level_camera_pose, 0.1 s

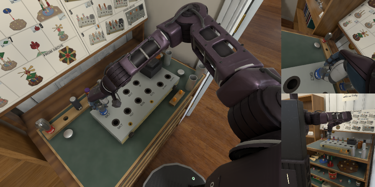R -163 506 281, 0 100 0, -100 0 1, 22, tips 13 21 105, 20 55 106, 4 56 105, -9 36 47, -18 35 42. Base. Camera 614, -1 83 56, 100 1 0
R459626320500600500400500501022t500500500i500500500m500500500r500500500l500500500 B500500500

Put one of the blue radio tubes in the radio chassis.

R459626320500600500400500501027t500497500i500504500m500504500r500499501l501499501
